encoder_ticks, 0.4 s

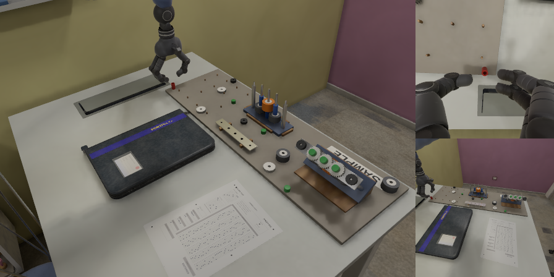R joints 83 41 -106 82 -69 -1 -8, 825 -333 64, -2 3 -100, -76 65 3, 45, tips 0 -35 159, 15 33 160, -15 33 160. Torso joints 794. Base. Camera -230 -836 705, 72 25 -65, 27 -96 -7
2990,2518,841,2985,1268,2036,1954,45,0,-35,159,15,33,160,-15,33,160,794,0,0,2048

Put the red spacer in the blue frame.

2977,2512,839,2971,1281,2032,1945,28,0,-22,156,15,22,158,-15,22,158,794,0,0,2048
